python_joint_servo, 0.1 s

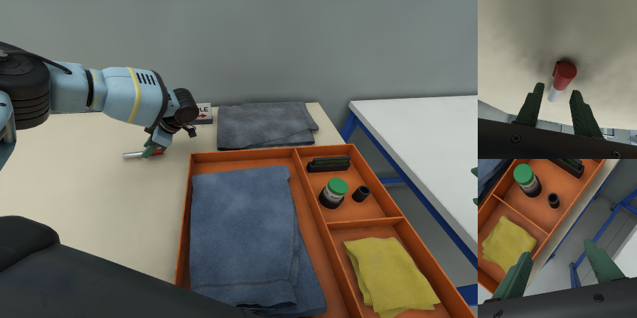R joints 113 72 -67 106 106 -85 -33, 492 -339 185, 16 39 -91, 93 -37 1, 70. L joints 131 34 -132 78 88 -99 -26, 529 426 27, -30 64 -70, -91 -42 0, 36. Torso joints 377. Base. Head 16 48. Camera 201 22 457, 64 18 -74, 28 -96 0
right.servo_j([1.968, 1.259, -1.174, 1.853, 1.858, -1.489, -0.578])
right.gripper.move(0.070)
left.servo_j([2.281, 0.601, -2.296, 1.364, 1.529, -1.727, -0.448])
left.gripper.move(0.036)
torso.move(0.377)
base.move(0.000, 0.000, 0.000)
head.move(0.280, 0.839)

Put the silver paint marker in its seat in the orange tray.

right.servo_j([1.969, 1.259, -1.174, 1.853, 1.859, -1.490, -0.578])
left.servo_j([2.273, 0.594, -2.311, 1.359, 1.528, -1.705, -0.449])
torso.move(0.376)
head.move(0.278, 0.839)
